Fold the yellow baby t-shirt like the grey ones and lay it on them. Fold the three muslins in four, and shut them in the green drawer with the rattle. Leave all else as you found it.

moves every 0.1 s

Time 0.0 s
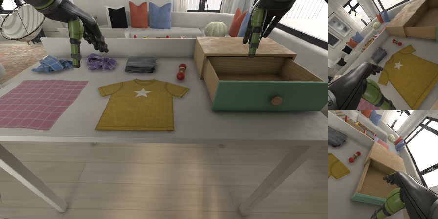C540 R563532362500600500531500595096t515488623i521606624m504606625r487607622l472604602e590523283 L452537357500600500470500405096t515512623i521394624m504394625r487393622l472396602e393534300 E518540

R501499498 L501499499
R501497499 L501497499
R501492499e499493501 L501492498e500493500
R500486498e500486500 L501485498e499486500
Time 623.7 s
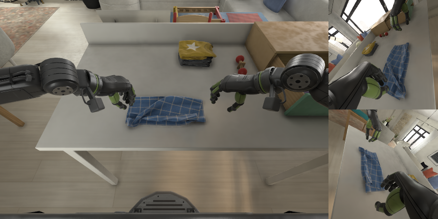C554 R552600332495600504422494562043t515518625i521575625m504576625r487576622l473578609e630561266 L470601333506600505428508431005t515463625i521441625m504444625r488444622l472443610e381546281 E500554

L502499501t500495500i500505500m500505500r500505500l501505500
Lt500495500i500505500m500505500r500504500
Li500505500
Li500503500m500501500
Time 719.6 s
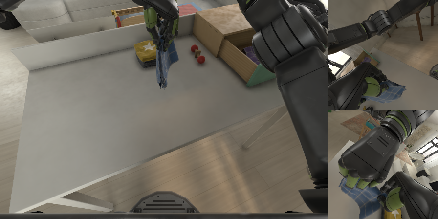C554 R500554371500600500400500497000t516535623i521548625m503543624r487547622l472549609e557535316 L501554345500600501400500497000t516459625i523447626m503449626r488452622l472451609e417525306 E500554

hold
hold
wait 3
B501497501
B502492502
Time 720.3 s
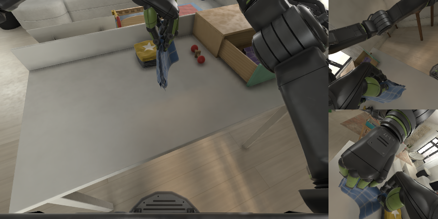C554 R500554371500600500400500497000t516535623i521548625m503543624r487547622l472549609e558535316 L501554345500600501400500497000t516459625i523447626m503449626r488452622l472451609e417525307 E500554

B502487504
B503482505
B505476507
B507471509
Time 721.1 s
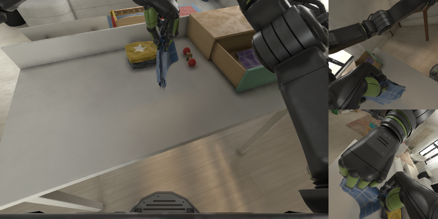C554 R501554371500600500400500497000t516535623i521548625m503543624r487547622l472549609e558535316 L501554345500600501400500497000t515459625i523447626m503449626r488452622l472451609e417525307 E500554

B511449515
B512445516
B513442516
B513440517
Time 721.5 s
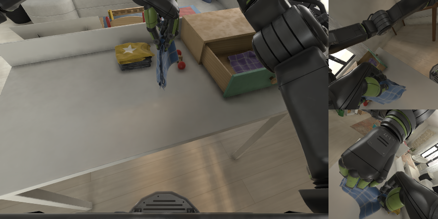C554 R501554372500600500400500497000t516535623i521548625m503543624r487547622l472549609e558535316 L501554345500600501400500497000t515459625i523447626m503449626r488452622l472451609e417525307 E500554

B514438518
B514435520
B515433520
B515432520
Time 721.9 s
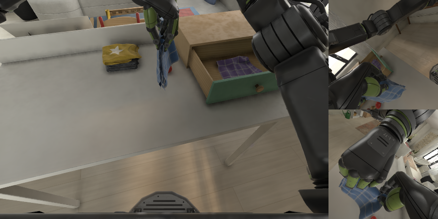C554 R500554371500600500400500497000t516535623i521548625m503543624r487547622l472549609e561535317 L501554345500600501400500497000t515459625i523447626m503449626r488452622l472451609e420525307 E500554

B516431520
B516431520
B515431520
B515431520
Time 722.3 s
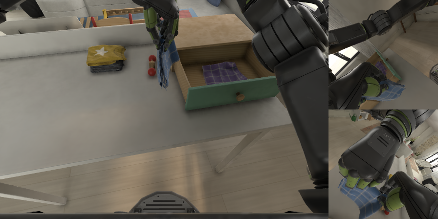C554 R500554371500600500400500497000t516535623i521548625m503543624r487547622l472549609e557535315 L501554345500600501400500497000t515459625i523447626m503449626r488452622l472451609e416525306 E500554

B515431521
B515432520
B515434519
B515436519
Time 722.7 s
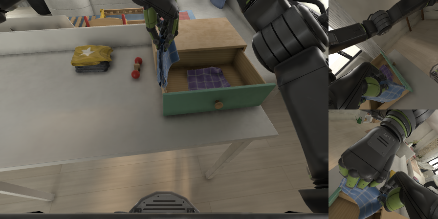C554 R500554372500600500400500497000t516535623i521548625m503543624r487547622l472549609e557535316 L501554345500600501400500497000t515459625i523447626m503449626r488452622l472451609e416525307 E500554

B514439518
B513442517
B512445516
B511447516
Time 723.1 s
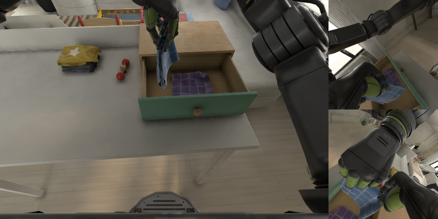C554 R500554371500600500400500497000t516535623i521548625m503543624r487547622l472549609e557535315 L501554345500600500400500497000t515459625i523447626m503449626r488452622l472451609e416525306 E500554

B510451514
B509455513
B509460512
B508465511
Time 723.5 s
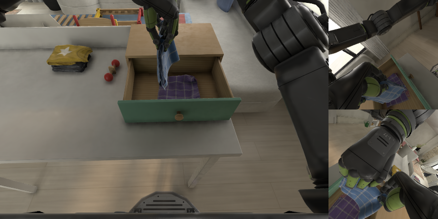C554 R500554371500600500400500497000t516535623i521548625m503543624r487547622l472549609e558535316 L501554345500600501400500497000t515459625i523447626m503449626r488452622l472451609e418525307 E500554

B507469509
B505474507
B504479506
B503485505
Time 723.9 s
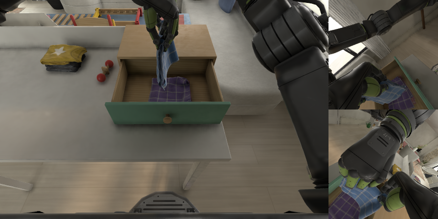C554 R500554371500600500400500497000t516535623i521548625m503543624r487547622l472549609e557535315 L501554345500600500400500497000t515459625i523447626m503449626r488452622l472451609e416525306 E500554

B502490503
B501495501
hold
hold
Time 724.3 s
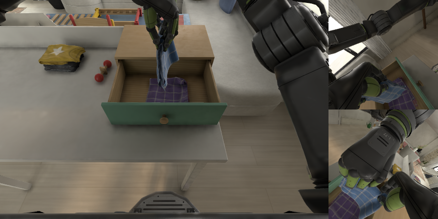C554 R500554371500600500400500497000t516535623i521548625m503543624r487547622l472549609e557535316 L501554345500600501400500497000t515459625i523447626m503449626r488452622l472451609e416525306 E500554

hold
hold
hold
hold
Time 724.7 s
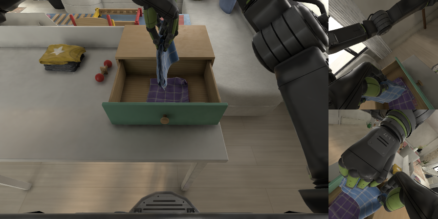C554 R500554371500600500400500497000t516535623i521548625m503543624r487547622l472549609e557535316 L501554345500600501400500497000t515459625i523447626m503449626r488452622l472451609e417525306 E500554

hold
hold
hold
R505500498 L505500499
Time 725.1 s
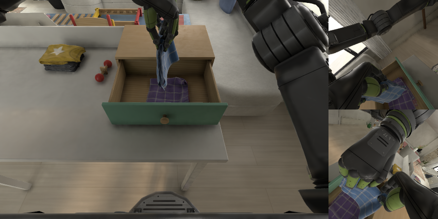C554 R500554371500600500400500497000t516535623i521548625m503543624r487547622l472549609e557535316 L501554345500600501400500497000t515459625i523447626m503449626r488452622l472451609e417525306 E500554

R511501498 L511501499
R518503498 L517503498
R522505497 L521505498
R522506497 L521506499
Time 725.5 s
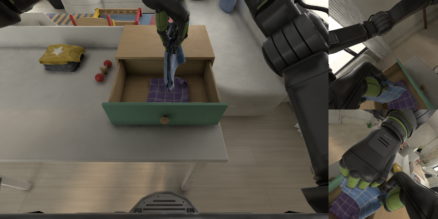C554 R508556371500600500400500497000t516535623i521548625m503543624r487547622l472549609e563538316 L508556345500600500400500497000t515459625i523447626m503449626r488452622l472451609e421525308 E500554

R521507498500501500500 L521507499500501500500
R520508498 L519508498
R519509498 L518509498e515501505
R518509498 L517509498
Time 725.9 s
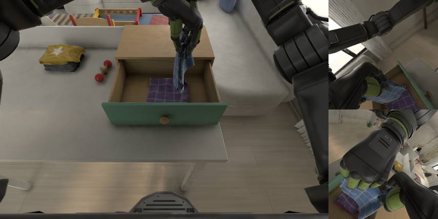C554 R516560371500600500400500498000t516535623i521548625m503543624r487547622l472549609e571542315 L516560345500600500400500498000t515459625i523447626m503449626r488452622l472451609e427526311 E500554

R517510498 L517509498
R517510498 L517511499
R517511498 L517512499
R517513498 L516513498
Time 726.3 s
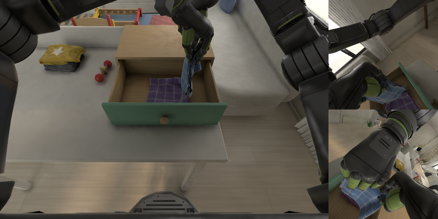C554 R524566370500600500400500498000t516535623i521548625m503543624r487547622l472549609e577547314 L524566345500600500400500498000t515459625i523446626m503449626r488452622l472451609e433528313 E500554

R516515499 L516514498
R515515499 L515516498
R511516499 L512517499
R506516499500500501500 L505517498e505506502
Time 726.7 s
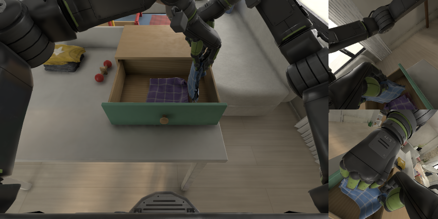C554 R529573371500600500400500498000t516535623i521548625m503543624r487547622l472549609e582552312 L530573345500600500400500498000t515459625i523446626m503449626r488452622l472451609e438531314 E500554

R499516498e504508498 L499516498500500500500
R492515498500500501500 L491515498500500501500
R486515499500500501500 L486515499500500502500
R482514499500500502500 L482513499
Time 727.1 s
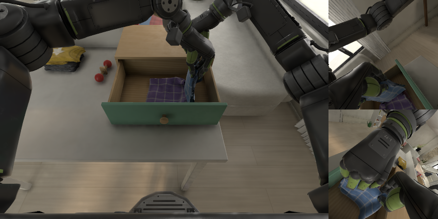C554 R527579370498600500400498498000t516535623i521548625m503543624r487547622l472549609e583555312 L527579345498600500400498498000t515459625i523447626m503449626r488452622l472451609e436533314 E500554

R482511499 L481511499500500502500
R481509499500500502500 L481509498500500502500
R480508498500500502500 L481509498500500502500
R482509498500500502500 L481510498500500502500
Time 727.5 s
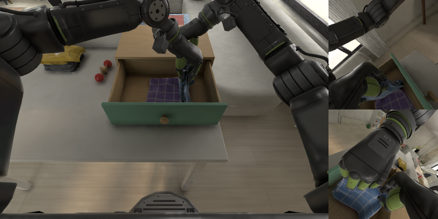C554 R518585370495600500400495498000t516535623i521548625m503543624r487547622l472549609e580559312 L518584345495600500400495498000t515459625i523447626m503449626r488452622l472451609e430536314 E500554

R482511499501500502500 L482511499500500502500
R483512499 L483512499e490502498
R484512499500500502500 L484512499500500502500e491503498
R484513499 L484512498e490506498
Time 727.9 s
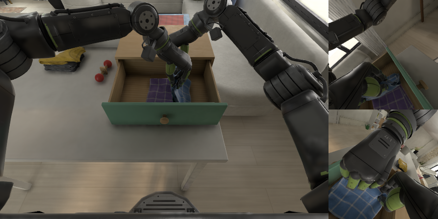C554 R511591371492600500400492498000t516535623i521548625m503543624r487547622l472549609e576562313 L511590345492600500400492498000t515459625i523447626m503449626r488452622l472451609e425537312 E500554

R485513499500500502500 L484513498500500502500
R485513499 L484514499
R485514499500500502500 L485514499500500502500
R485513499 L485514499
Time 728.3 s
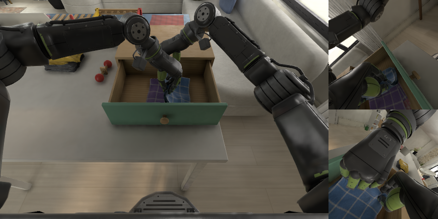C554 R505596371491600500400490498000t516535623i521548625m503543624r487547622l472549609e572566313 L505596345490600500401490498000t515459625i523447626m503449626r488452622l472451609e420541311 E500554

R485513498501500502500 L486514498500500502500
R486514498501500502500 L485514499500500502500
R486513499500500502500 L485513499500500502500
R486513499 L485514499
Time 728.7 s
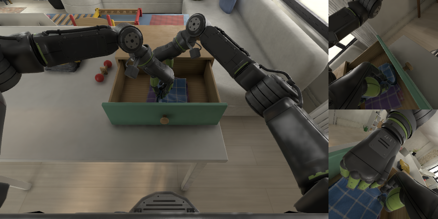C554 R497604371488599500401488498000t516535623i521548625m503543624r487547622l472549609e568570313 L498603346487599500401487498000t515459625i523447626m503449626r488452622l472451609e416544310 E500554

R485513499500500502500 L485513498500500501500
R488510499 L488510498500500502500e494502497
R492506499e493501500 L492507499e498500500
R496502498e497498500 L496503499
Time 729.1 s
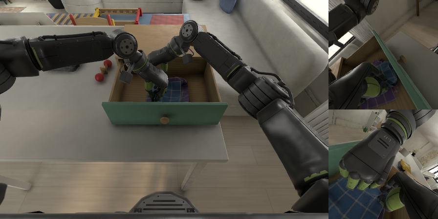C554 R493607371486599500401486498000t516535623i521548625m503543624r487547622l472549609e564571313 L493607345486599500401486498000t515459625i523447626m503449626r488452622l472451609e413545308 E500554

R500499499 L499499499
hold
hold
hold
hold
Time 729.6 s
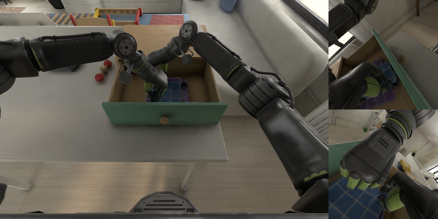C554 R493608371486599500401486498000t516535623i521548625m503543624r487547622l472549609e564571313 L493607345486599500401486498000t515459625i523447626m503449626r488452622l472451609e413545308 E500554

R498501499 L499500499
R496503499500500501500 L497502499500500501500
R494505499500500502500 L493505499500500502500
R492505499501500503500 L491506498500500502500
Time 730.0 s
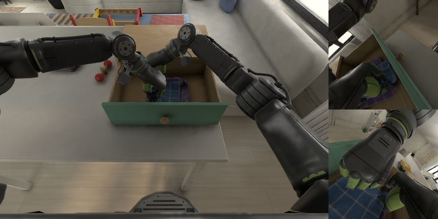C554 R490610371484599500401484498000t516535623i521548625m503543624r487547622l472549609e563572313 L491609346484599500401484498000t515459625i523447626m503449626r488452622l472451609e412545308 E500554

R491506498501500503500 L491506498500500502500
R492506498500500502500 L492506498500500502500
R493505499500500502500 L494505498500500502500
R495503499 L495503499
